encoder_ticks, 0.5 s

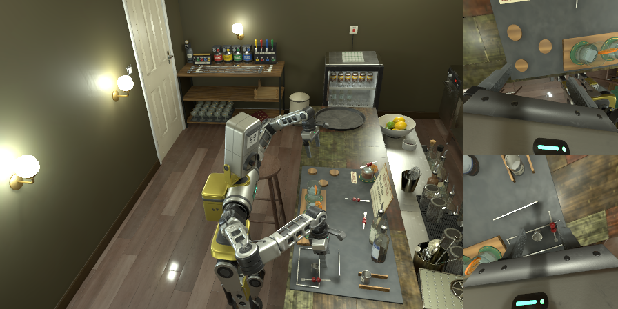R joints 130 62 -113 111 101 -90 54, 429 -293 131, 22 -4 -98, -15 -99 0, 62. L joints 130 77 -93 107 108 -109 13, 366 367 204, 20 -8 -98, -36 -93 0, 110. Torso joints 480. Base. Camera 361 -1300 1249, -22 82 -54, 98 20 -8
3533,2759,768,3308,3199,1030,2665,62,3528,2928,987,3264,3273,806,2196,110,480,0,0,2048

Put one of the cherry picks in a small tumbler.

3498,2822,754,3322,3141,1063,2587,62,3528,2927,988,3264,3273,806,2196,110,480,0,0,2048
